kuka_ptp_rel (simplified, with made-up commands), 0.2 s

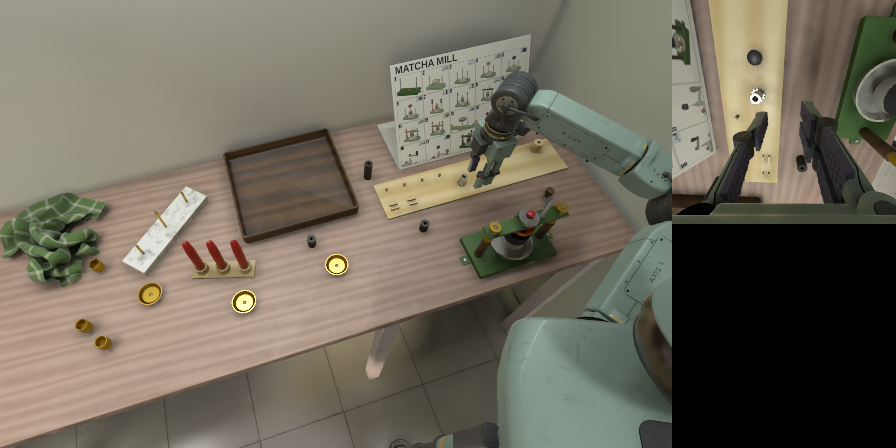R joints 39 109 -80 100 -69 96 124, 700 116 113, -1 0 -100, -87 -49 1, 38. Torso joints 610. Base. Camera 30 364 941, 50 8 -86, 14 -99 -1

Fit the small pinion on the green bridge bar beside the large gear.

PTP_REL {A1 -3.66, A2 -1.78, A3 -3.07, A4 -5.03, A5 -2.22, A6 -1.03, A7 -3.50}
